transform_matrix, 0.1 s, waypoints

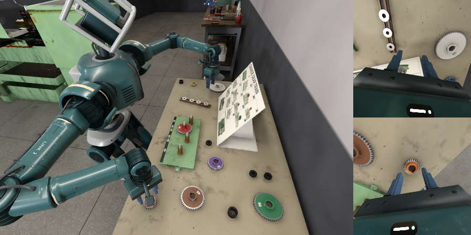R 286 -368 63, 0 -1 -100, -67 -74 1, 50. L 460 360 112, 1 0 -100, 46 89 0, 50. Base. Camera 464 -624 687, -17 73 -66, 98 20 -3
right matrix: 0.741 -0.671 -0.002 0.286 -0.671 -0.741 -0.006 -0.368 0.002 0.006 -1.000 0.063; gripper: 0.050
left matrix: -0.887 0.462 0.006 0.460 0.462 0.887 -0.002 0.360 -0.006 0.001 -1.000 0.112; gripper: 0.050
base: 0.000 0.000 0.000

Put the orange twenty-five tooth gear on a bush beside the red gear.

right matrix: 0.749 -0.663 0.000 0.285 -0.663 -0.749 -0.005 -0.367 0.004 0.004 -1.000 0.028
left matrix: -0.886 0.463 0.006 0.461 0.463 0.886 0.001 0.361 -0.005 0.003 -1.000 0.112
